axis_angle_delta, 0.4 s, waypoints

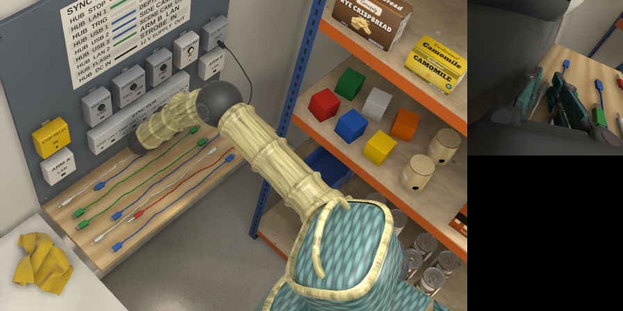R 880 -495 30, 14 -88 -45, -99 -15 0, 21. Base. Camera 41 466 1696, 30 -48 -82, -76 -65 11

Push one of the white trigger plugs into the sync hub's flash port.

position: -0.1 -0.2 -0.1; rotation: 0.11 0.77 -0.62 0.3; gripper: 0.0
base: 0.0 0.0 0.0
